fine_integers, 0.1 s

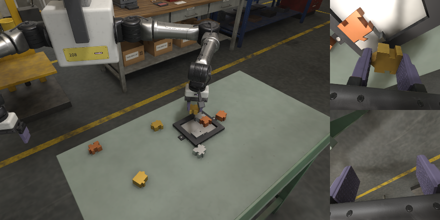R 529 -240 99, 0 0 -100, 0 -100 0, 94. L 427 472 74, 0 0 -100, -29 -96 0, 42. Base. Camera 1139 226 690, -75 12 -65, 16 99 0
52863,-23976,9884,31411,-2,-5,9400,42685,47151,7357,31061,-4559,-30,4215,0,0,0

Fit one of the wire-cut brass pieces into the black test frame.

52900,-23962,9891,31416,-1,0,9400,44240,46747,7175,29800,-10017,-18,3231,-1,-2,2
